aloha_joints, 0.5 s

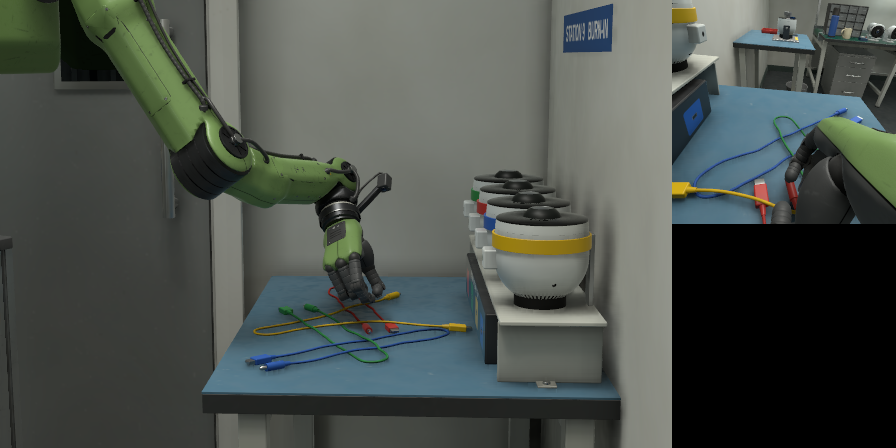R joints -1 34 82 -113 169, 288 -519 38, 8 -46 -89, -98 -18 0, 12, tips 17 28 106, 18 66 108, 6 43 74, -10 40 66. Torso joints 806. Base. Camera -1112 -1222 406, 87 48 -16, 48 -88 -1
[-0.011, 0.589, 1.423, -1.966, 2.954, 0.12, 0.017, 0.028, 0.106, 0.018, 0.066, 0.108, 0.006, 0.043, 0.074, -0.010, 0.040, 0.066, 0.806, 0.000, 0.000, 0.000]

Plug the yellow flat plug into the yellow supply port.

[-0.071, 0.683, 1.458, -1.831, 2.835, 0.12, 0.017, 0.029, 0.106, 0.018, 0.066, 0.107, 0.007, 0.044, 0.074, -0.010, 0.040, 0.066, 0.806, 0.000, 0.000, 0.000]
